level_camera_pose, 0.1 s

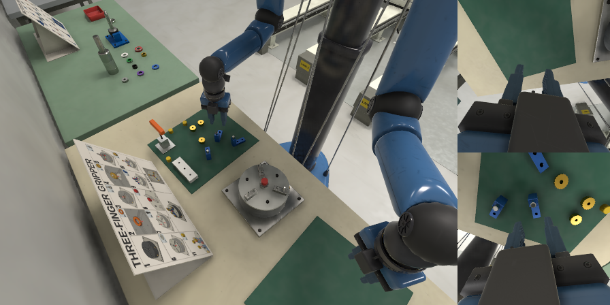R -70 665 616, 1 100 -1, -97 1 24, 36. L 246 539 91, 0 100 0, -26 0 97, 35. Base. Camera 763, -4 82 57, 100 5 0
R482666404501600499403501524036 L562635273500600500474500597035 B500500500

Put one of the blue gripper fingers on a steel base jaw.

R482670405500600500403500523036
